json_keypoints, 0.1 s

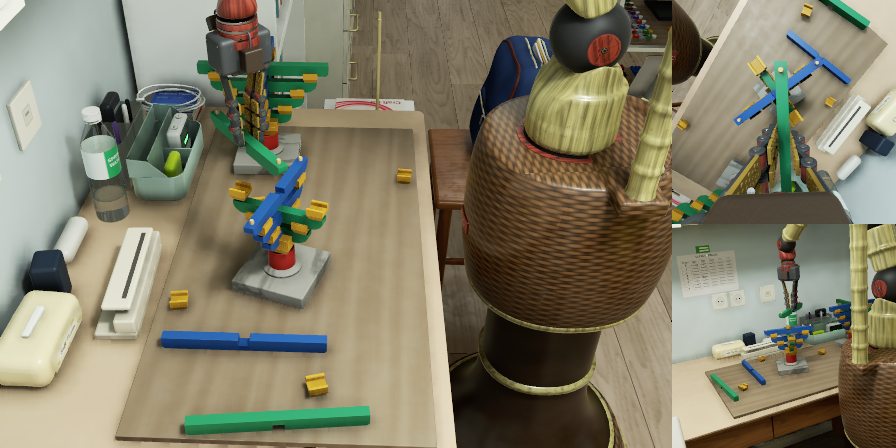R 604 45 298, 0 0 -100, 83 56 0, 17. Camera 493 1158 955, -3 -79 -61, -100 4 0
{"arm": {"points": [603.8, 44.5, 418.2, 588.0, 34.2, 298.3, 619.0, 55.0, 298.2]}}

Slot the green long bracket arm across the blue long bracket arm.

{"arm": {"points": [590.5, 56.4, 419.6, 582.7, 50.6, 299.6, 597.4, 64.1, 299.6]}}
